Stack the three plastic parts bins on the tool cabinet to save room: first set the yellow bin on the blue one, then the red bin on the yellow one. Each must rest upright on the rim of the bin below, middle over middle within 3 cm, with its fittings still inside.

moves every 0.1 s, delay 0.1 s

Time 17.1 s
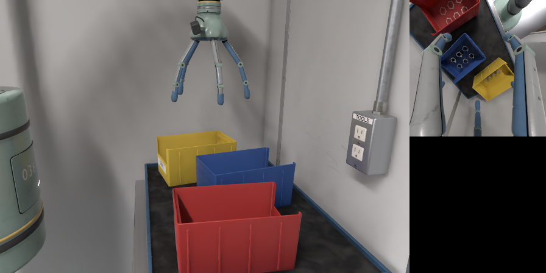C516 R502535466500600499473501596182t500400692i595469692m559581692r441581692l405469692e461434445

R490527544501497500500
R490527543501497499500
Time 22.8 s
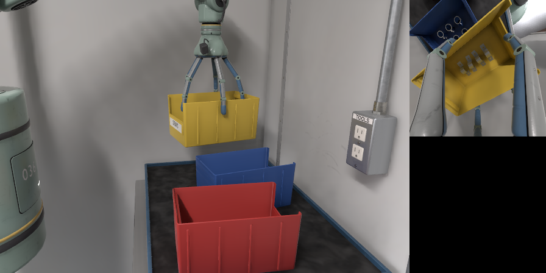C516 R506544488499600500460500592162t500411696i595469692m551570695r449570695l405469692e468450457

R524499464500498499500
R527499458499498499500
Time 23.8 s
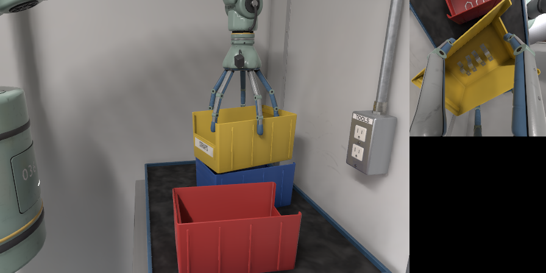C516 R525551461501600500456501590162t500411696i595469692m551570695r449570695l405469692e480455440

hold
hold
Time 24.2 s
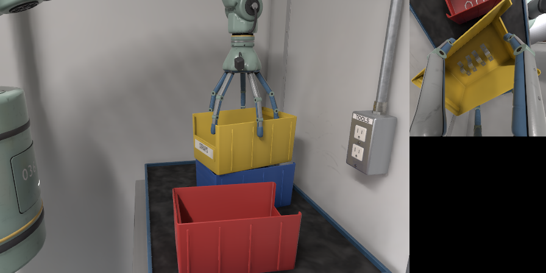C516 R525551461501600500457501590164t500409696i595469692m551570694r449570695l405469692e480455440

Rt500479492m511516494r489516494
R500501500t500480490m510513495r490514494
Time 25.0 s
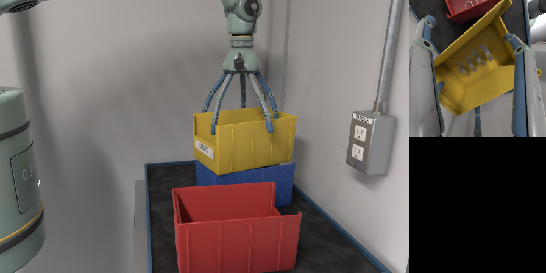C516 R525552461501600500457501590182t500370676i595469692m568593685r432593686l405469692e480455440

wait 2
R500491500
R500480500
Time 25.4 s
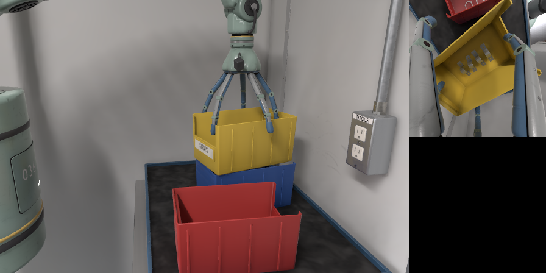C516 R525550461501600500457501590182t500371676i595469692m568593685r432593686l405469692e479454440

R499468498
R498464493
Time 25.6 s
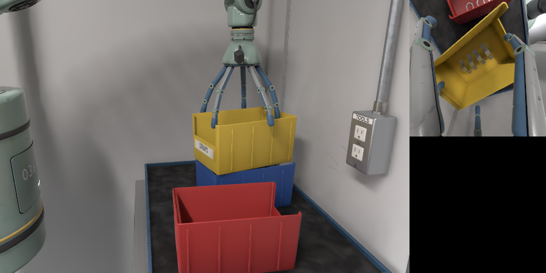C516 R525544461502600500457501590182t500371676i595469692m568593685r432593686l405469692e478450440

R497470482500503499500
R494480470500505498500
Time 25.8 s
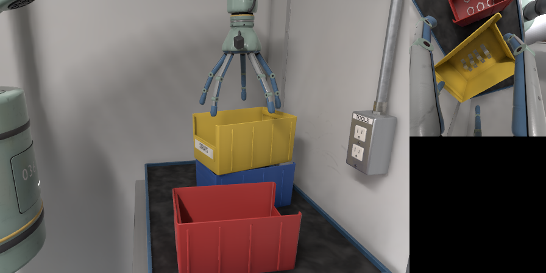C516 R524537457503600500458501591182t500371676i595469692m568593685r432593685l405469692e476445437

R492489458501506498500
R490495451501507497500
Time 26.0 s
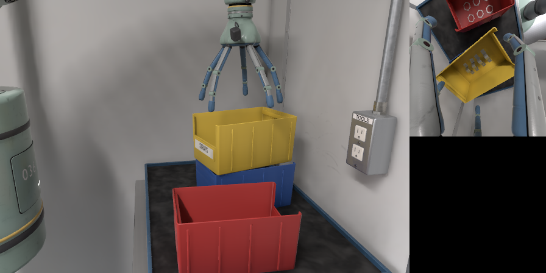C516 R523534449505600501462501593182t500371676i595469692m568593685r432593685l405469692e473438432

R490498448501508497500
R490498449501508496500
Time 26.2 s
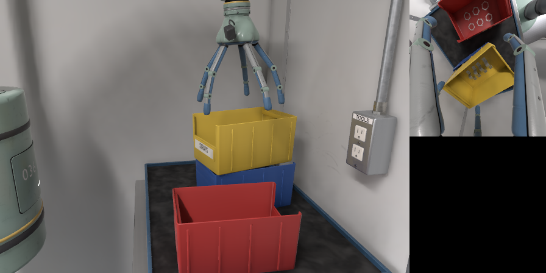C516 R521534438508600502468501595182t500371676i595469692m568593685r432593685l405469692e469433425

R491501449501508496500
R490507449500508497500
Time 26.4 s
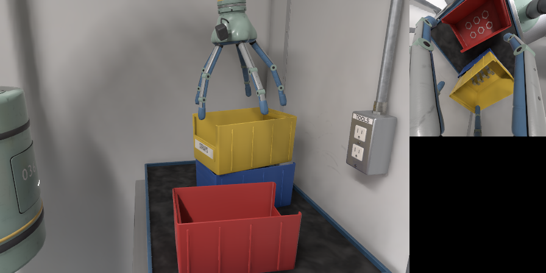C516 R519534427511599503473500596182t500371676i595469692m568593685r432593685l405469692e466429417

R490515452500507497500
R491526456500506497500
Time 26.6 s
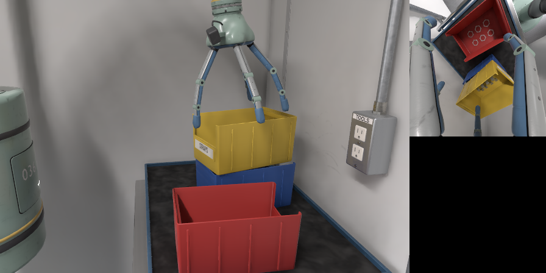C516 R517537416514599503479500598182t500371676i595469692m568593685r432593685l405469692e464429410

R494535465500505497500
R496542474500505498500
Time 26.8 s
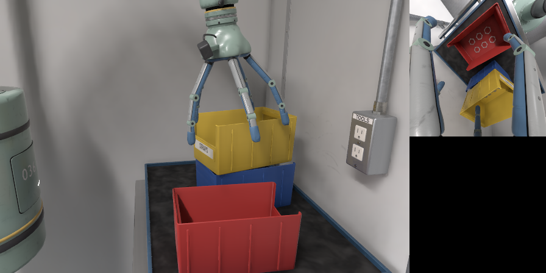C516 R516545408516599503482500598182t500371676i595469692m568593685r432593685l405469692e465432404

R497545484
R498544491
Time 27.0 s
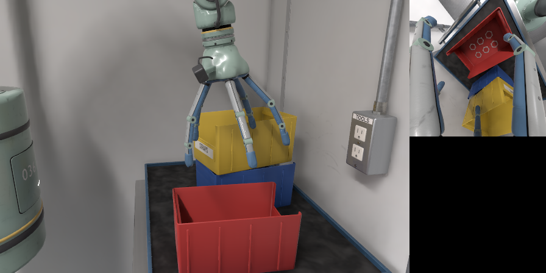C516 R515554404517599503485499599182t500371676i595469692m568593685r432593685l405469692e468437401

R500534497499500499500
R500523500
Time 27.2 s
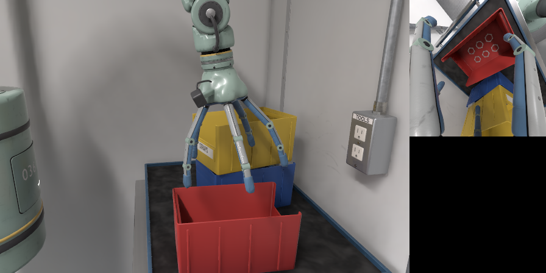C516 R516562403517599503485500599182t500371676i595469692m568593685r432593685l405469692e470443400

R500512501
hold
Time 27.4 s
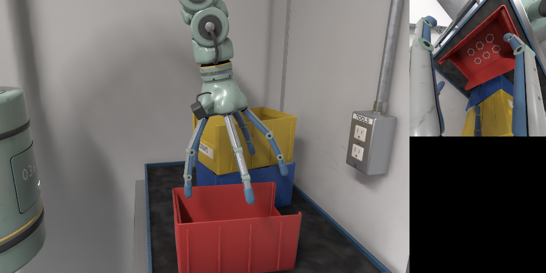C516 R516565403517598502485500599182t500371676i595469692m568593685r432593685l405469692e471445400

hold
hold
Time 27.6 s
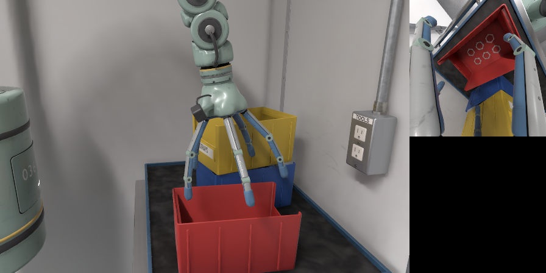C516 R516565403517598502485500599182t500371676i595469692m568593685r432593685l405469692e471445400

R500508500
R500517500
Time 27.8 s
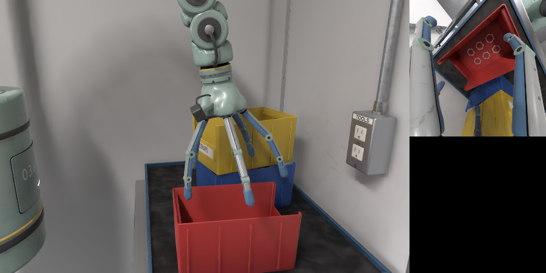C516 R516566403517598502485500599182t500371676i595469692m568593685r432593685l405469692e472446400

R500522500
R501523500
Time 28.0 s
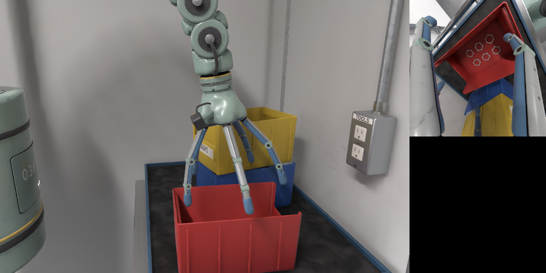C516 R516571403517599502485500599182t500371676i595469692m568593685r432593685l405469692e474450400

R500525500
R500525500
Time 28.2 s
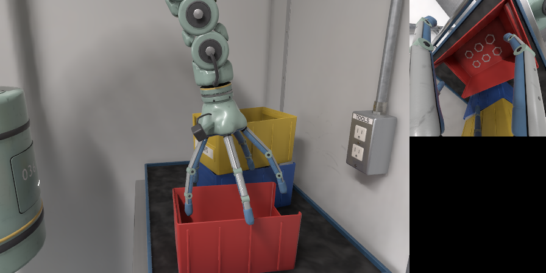C516 R516577403517599502485500599182t500371676i595469692m568593685r432593685l405469692e475454400

R500522500
R501516500
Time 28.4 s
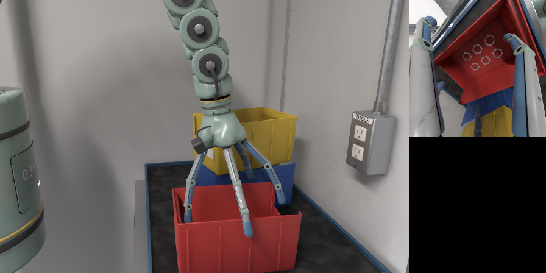C516 R516582403517599502485500599182t500371676i595469692m568593685r432593685l405469692e477458400

R500509500
hold
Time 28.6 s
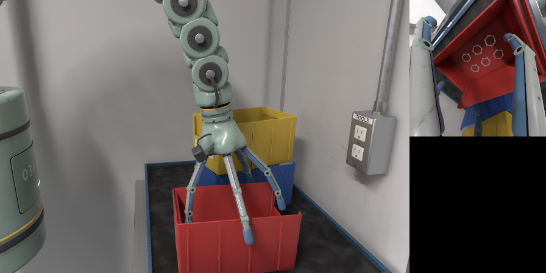C516 R516584403517598502485500599182t500371676i595469692m568593685r432593685l405469692e478460400

hold
hold
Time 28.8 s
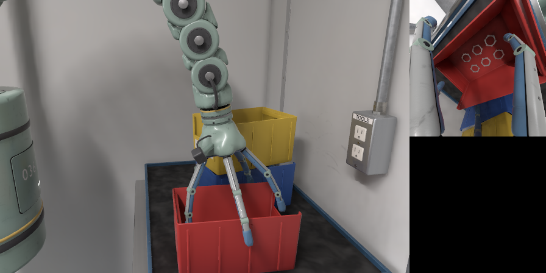C516 R516584403517598502485500599182t500371676i595469692m568593685r432593685l405469692e478460400

Rt500510506m495493504r504494503
Rt500520512m493491504r505493503
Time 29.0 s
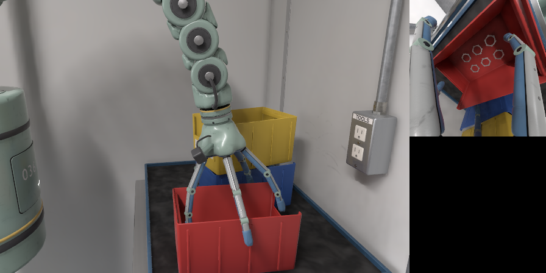C516 R516584403517598502485500599182t500373678i595469692m567592686r433592686l405469692e478460400

Rt500513508m489485508r511485508
Rt500520510m489484507r511484507
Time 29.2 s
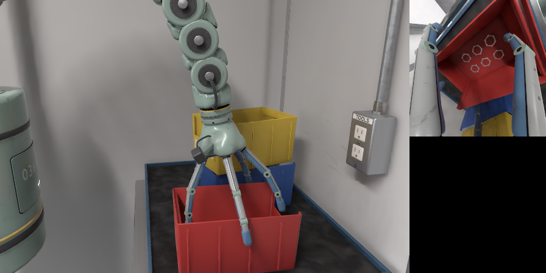C516 R516584403517598502485500599182t500387686i595469692m561583690r438585689l405469692e478460400

Rt500520509m489484506r511484506
Rt500521509r507490503
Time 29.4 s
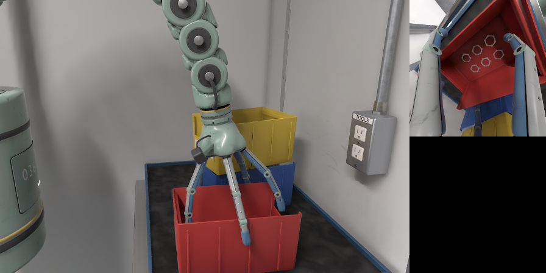C516 R516584403517598502485500599175t500400692i595469692m553573695r446574694l405469692e478460400

Rt500513505m495492502r506492502
Rt500511503m494491501r505493501
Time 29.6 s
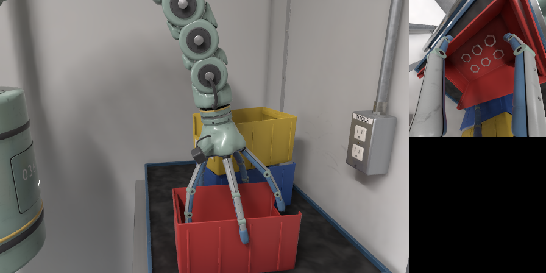C516 R516584403517598502485501599166t500406695i595469692m551570695r449570696l405469692e478460400

Rt500514504m493490502r505493501
Rt500519505m494491502
Rt500522506m495492502r504493501
Rm495492502r504493501
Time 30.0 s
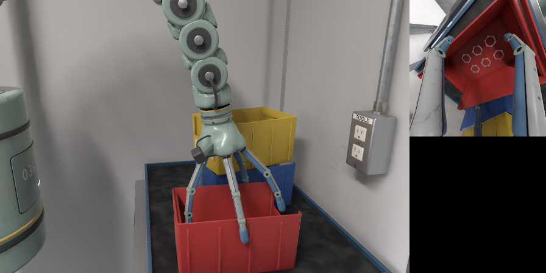C516 R516584403517598502485501599164t500406695i595469692m550569695r450569695l405469692e478460401

R500499501m495492502r505492501
R500493500
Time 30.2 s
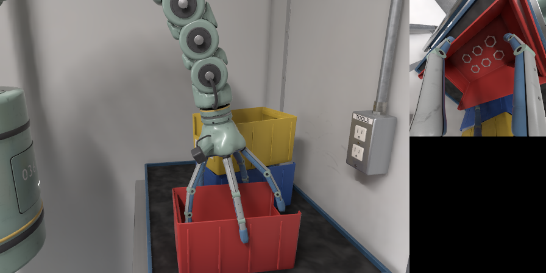C516 R516584403517598502485501599164t500407696i595469692m551570695r449570695l405469692e478460401

R500483500
R500470500501501500500
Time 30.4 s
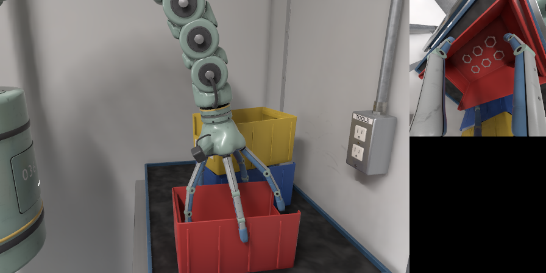C516 R516582403517598502485501599165t500408696i595469692m551570694r449570694l405469692e477457401

R501458500
R501451500
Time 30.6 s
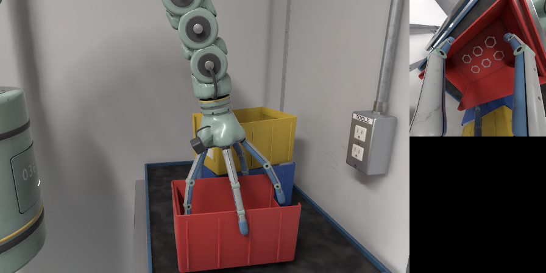C516 R515575403517598502486500599165t500408696i595469692m551570694r449570694l405469692e474450400

R500448500
R501446502
